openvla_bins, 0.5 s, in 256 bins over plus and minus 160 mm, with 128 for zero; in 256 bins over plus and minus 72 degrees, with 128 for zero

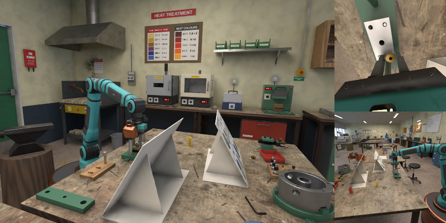R -176 188 1106, -2 99 16, 96 7 -28, 32. Base. Camera 445, 2 -99 -17

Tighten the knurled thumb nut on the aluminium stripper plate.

128 128 128 129 23 111 74 128 128 128
